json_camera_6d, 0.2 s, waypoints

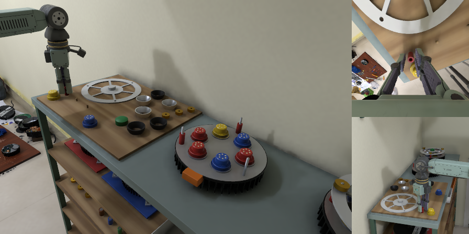R -410 -111 918, -7 86 50, 34 50 -80, 24. Base. Camera 433, 7 -86 -50
{"arm": {"position": [-0.410, -0.111, 0.918], "rotation": [0.939, -0.113, 0.325, 0.337, 0.495, -0.801], "gripper": 0.024}, "base": [0.000, 0.000, 0.000]}

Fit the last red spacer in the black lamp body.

{"arm": {"position": [-0.409, -0.111, 0.918], "rotation": [0.939, -0.113, 0.325, 0.337, 0.495, -0.801], "gripper": 0.010}, "base": [0.000, 0.000, 0.000]}
